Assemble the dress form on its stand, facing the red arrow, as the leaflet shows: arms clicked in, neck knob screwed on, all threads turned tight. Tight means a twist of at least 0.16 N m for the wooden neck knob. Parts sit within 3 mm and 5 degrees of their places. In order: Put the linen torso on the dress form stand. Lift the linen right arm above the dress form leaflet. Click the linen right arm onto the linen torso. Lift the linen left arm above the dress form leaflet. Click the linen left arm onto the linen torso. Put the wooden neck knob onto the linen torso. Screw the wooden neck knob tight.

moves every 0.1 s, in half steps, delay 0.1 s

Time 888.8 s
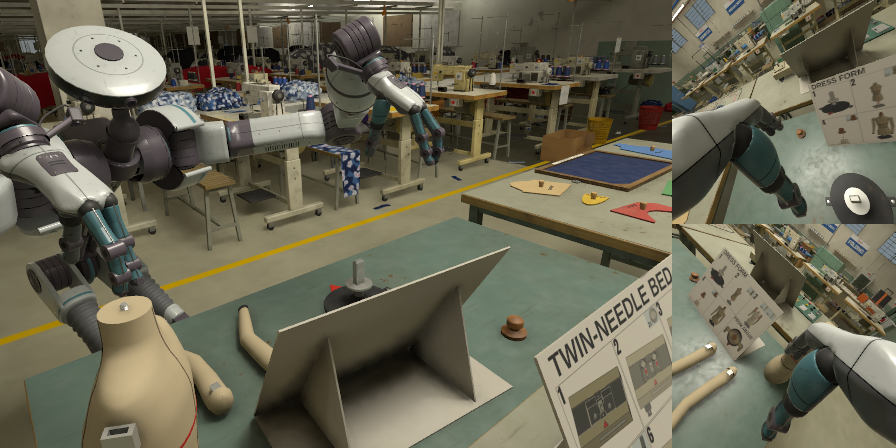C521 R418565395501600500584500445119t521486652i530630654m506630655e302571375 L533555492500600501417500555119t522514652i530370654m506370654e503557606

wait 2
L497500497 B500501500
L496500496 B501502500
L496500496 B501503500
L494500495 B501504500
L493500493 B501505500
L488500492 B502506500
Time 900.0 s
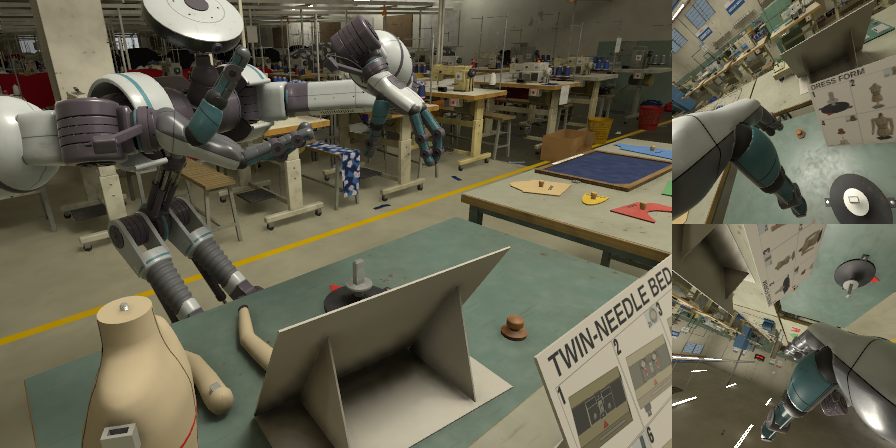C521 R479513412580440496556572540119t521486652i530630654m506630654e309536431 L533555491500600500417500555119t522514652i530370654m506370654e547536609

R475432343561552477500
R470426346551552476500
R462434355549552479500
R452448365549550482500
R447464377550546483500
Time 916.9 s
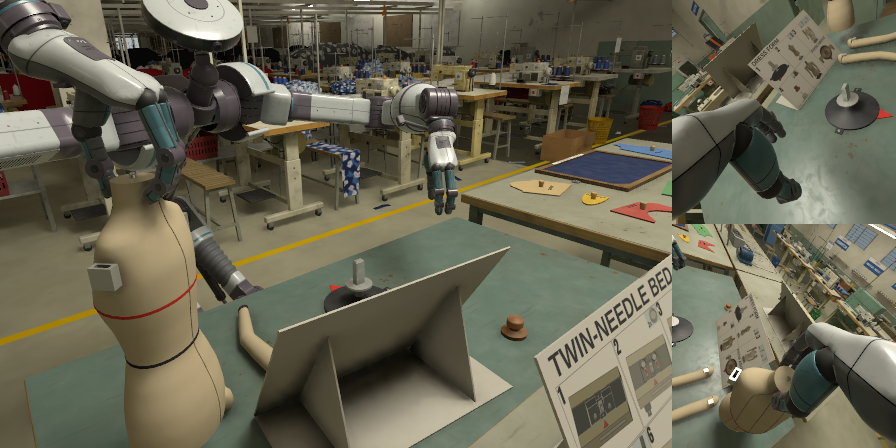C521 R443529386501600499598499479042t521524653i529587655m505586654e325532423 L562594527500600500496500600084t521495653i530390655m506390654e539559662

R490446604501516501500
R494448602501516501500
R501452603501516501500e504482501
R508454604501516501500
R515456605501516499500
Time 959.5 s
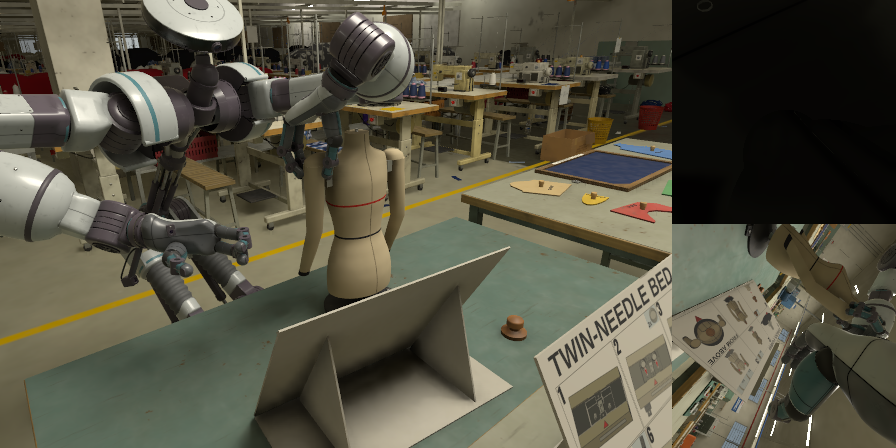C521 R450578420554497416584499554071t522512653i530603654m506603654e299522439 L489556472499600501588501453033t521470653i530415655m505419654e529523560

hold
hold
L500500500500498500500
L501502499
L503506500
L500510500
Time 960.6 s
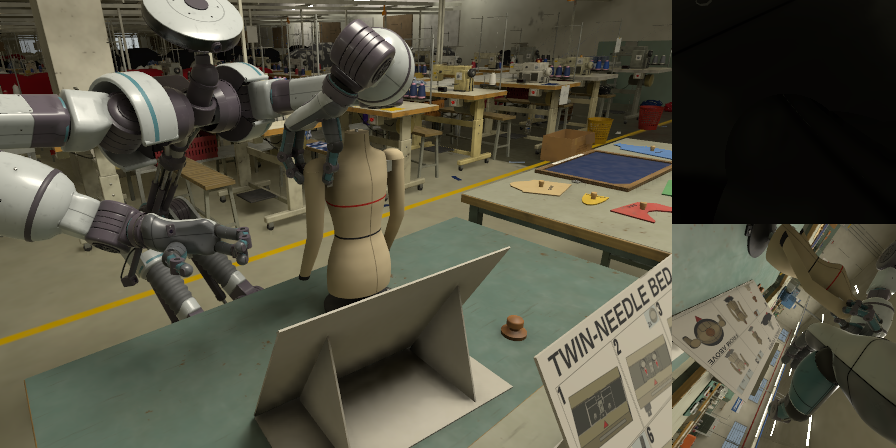C521 R450578420554497416584499554071t522512653i530603654m506603654e299522439 L489559472499600501589501454033t522470653i530415655m505419654e530526560

L500502500
hold
hold
L500504500
L500508500
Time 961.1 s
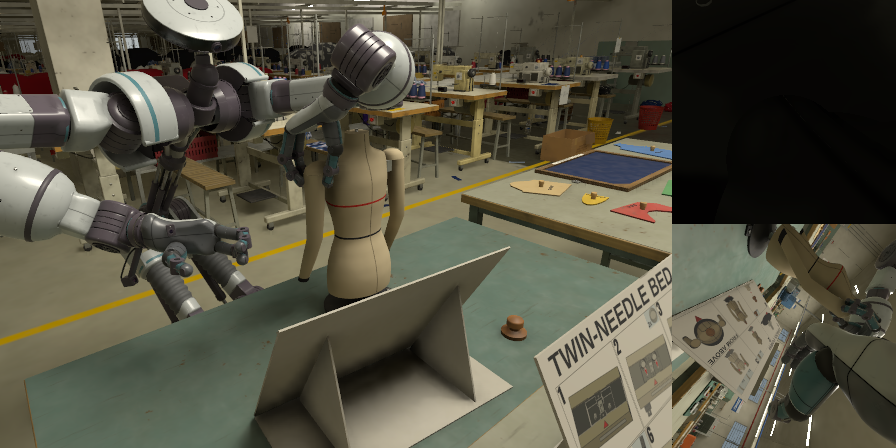C521 R450578420554497416584499554071t522512653i530603654m506603654e299522439 L489560472499600502589502454033t522470653i530415655m505419654e530526560

L500512500
L500516500e501500501
L500518500
L501522501
L503524500
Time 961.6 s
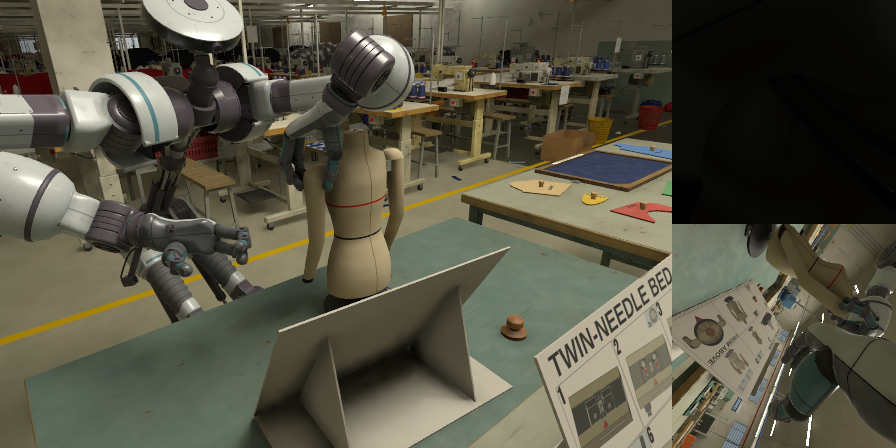C521 R450578420554497416584499554071t522512653i530603654m506603654e299522439 L488562472499600501589501454033t521470653i530415654m505418654e530527560

L506526500
R503502497 L506526500
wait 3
L507522501
L507520501
L507514501
L506508500
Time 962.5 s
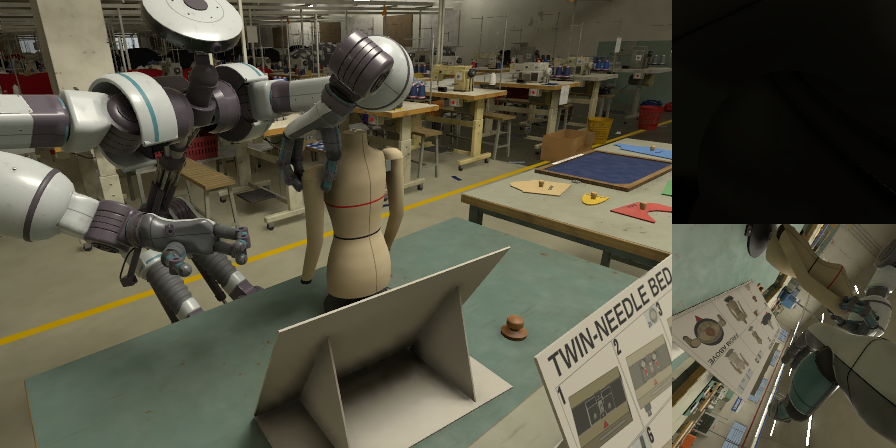C521 R450578420554497416584499554071t522512653i530603654m506603654e299522439 L488562472499600501589501454033t521470653i530415654m505418654e530527561

L506502500
L503498500
L501496499
L500494500
Lt503465489
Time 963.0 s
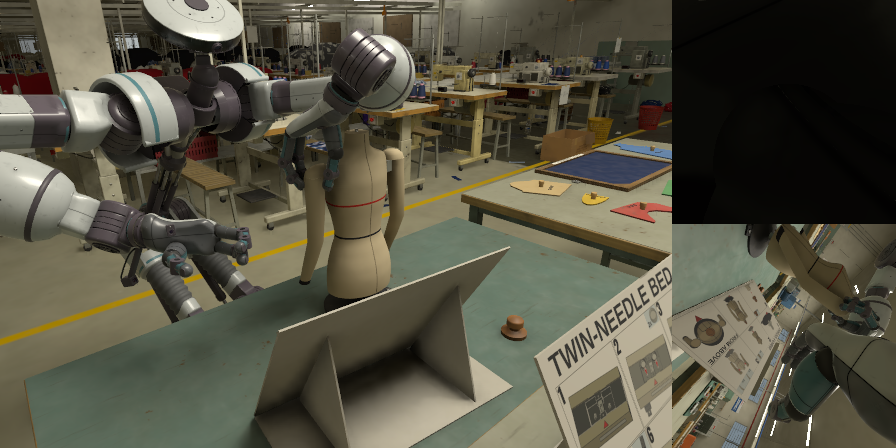C521 R450578420554497416584499554071t522512653i530603654m506603654e299522439 L489562472499600502589502454033t522470653i530415655m505418654e530527560

hold
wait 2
L499494499
hold
L499492499
hold
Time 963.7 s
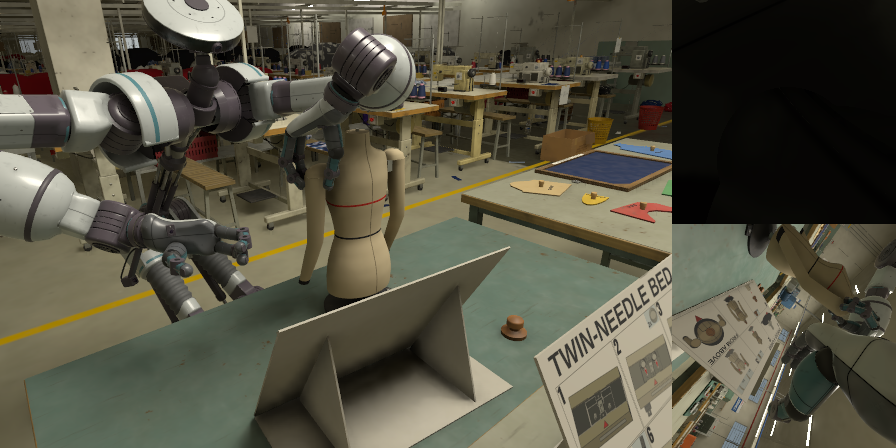C521 R450578420554497416584499554071t522512653i530603654m506603654e299522439 L489561472499600502589502454033t522470653i530415655m505419654e530527560

L497492500
hold
L497492500
hold
L497500500
hold
L500498500
hold
Lt502470491i499519495m501510497
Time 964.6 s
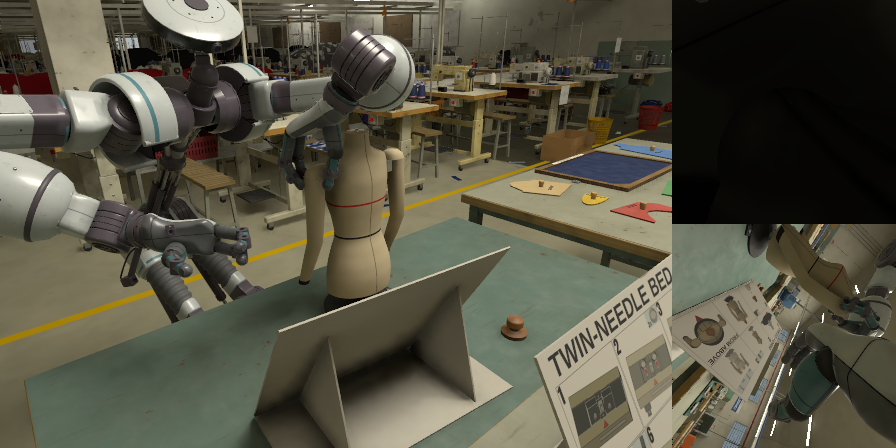C521 R450578420554497416584499554071t522512653i530603654m506603654e299522439 L489561472499600502589502454033t522470653i530415655m505418654e530527560

L497494500t501487497i500508498m500504499
L497492500t500501500i501500500m499500500
L499492499i500499500m500500499
L499492499m500499500
L499490499t499500500i499499500m501499500
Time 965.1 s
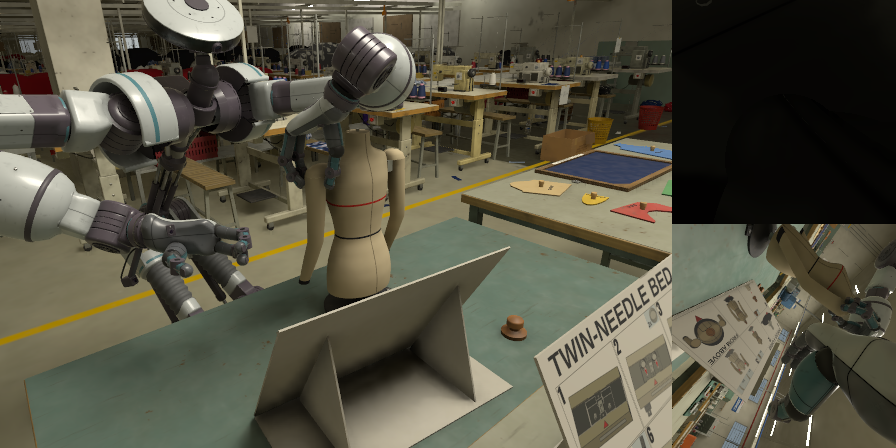C521 R450578420554497416584499554071t522512653i530603654m506603654e299522439 L489560472499600502589502454037t522473654i530413655m505417654e530527560

L500484500t500501500i500498500m500497500
L501470501t500504499i500495499m500492499
L503458500500498500500t500507499i500491499m500489499e496472502
L513446498500492500500t500509499i500490499m500489500
L525438496500484500500t500505500i500494500
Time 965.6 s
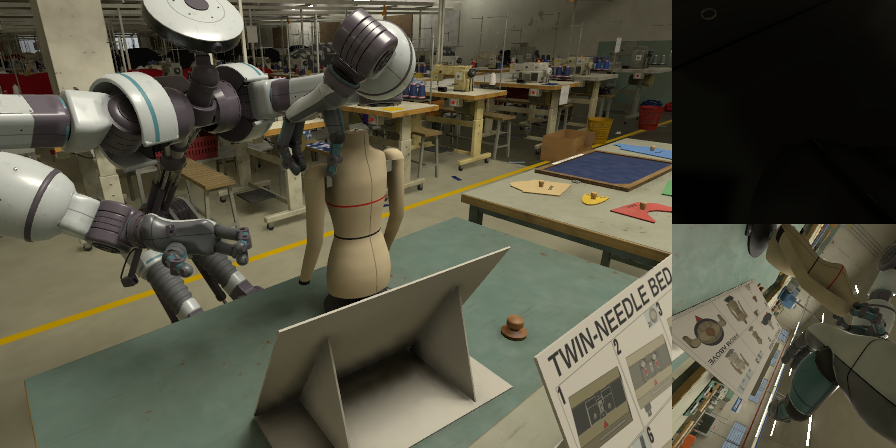C521 R450578420554497416584499554071t522512653i530603654m506603654e299522439 L490551472499600501590502456055t521480653i530404654m505405654e529522560

L546436493500474500500i500499501
L566438490500464500500e504460522
L583446489499456499500t500499500
L591454488499452499500
L597468485499450499500e510478525
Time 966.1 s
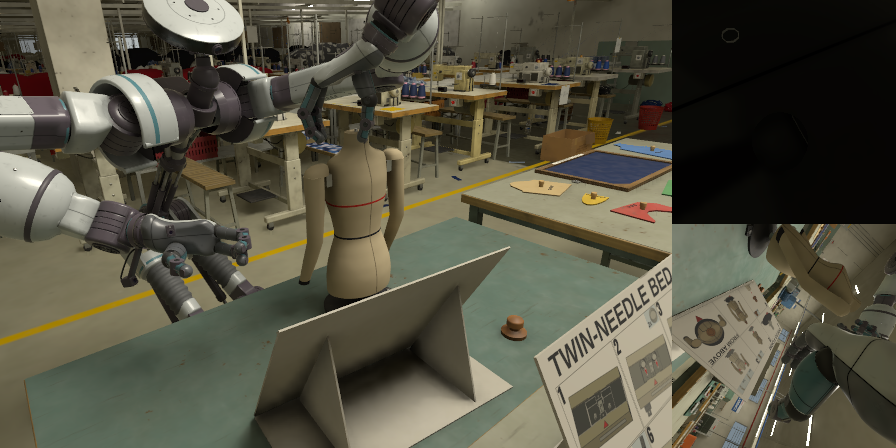C521 R450578420554497416584499554071t522512653i530603654m506603654e299522439 L508536469499600501599502489059t521482653i530403655m505403654e530514565

L601484484500450500500e508482526
L603502485499450499500
L601520484499450499500
L598536484500450497500
L594550485500448497500e519518533
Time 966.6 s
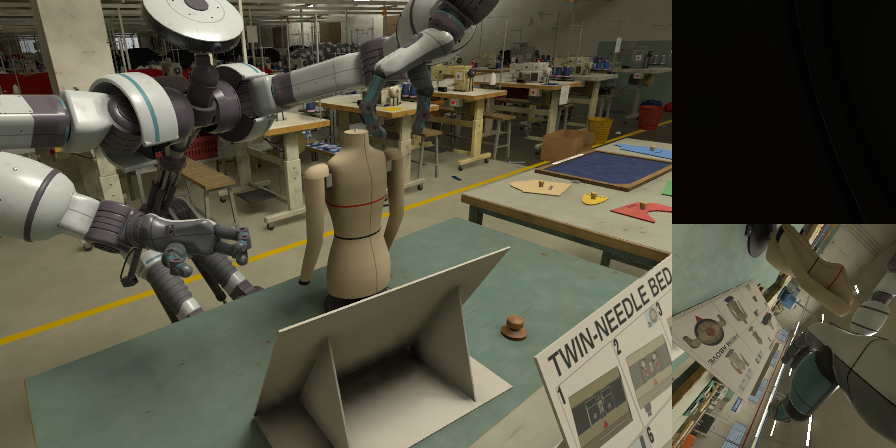C521 R450578420554497416584499554071t522512653i530603654m506603654e299522439 L534537465498600501594501534058t521481653i530403655m505403654e533513571

L587562487499448499500e523520537
L584570487499450499500
L579578488499450499500
L573584488497450497500
L567586488498450496500e522534541
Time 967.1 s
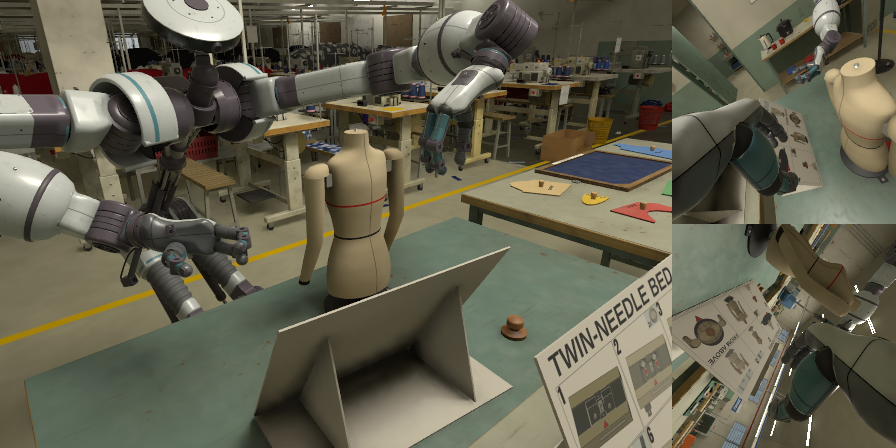C521 R450578420554497416584499554071t522512653i530603654m506603654e299522439 L556555461498600500568501573058t521481653i530403655m505403654e538521579

L563588490500450497500e517526537
L558592490499450499500e517528535
L558596490499450499500
L555598490499450499500
L552598490497450497500e511526526
